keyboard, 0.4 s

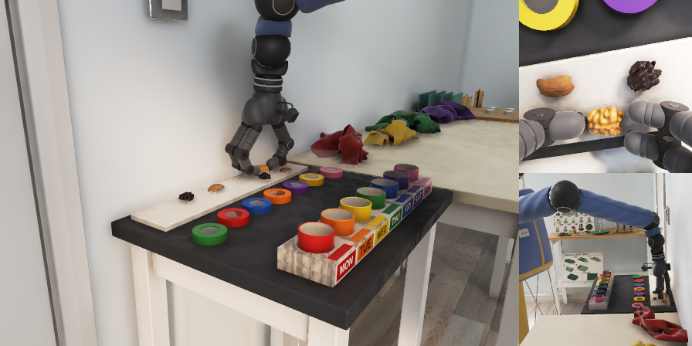R 5 260 910, -7 99 8, -76 0 -65, 35, tips 0 -30 158, 15 28 159, -15 28 160. Camera 274, 0 28 96, 100 -1 0

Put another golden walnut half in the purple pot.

> x12 thumb 0 -4 0 index 0 1 -1 middle 0 1 0
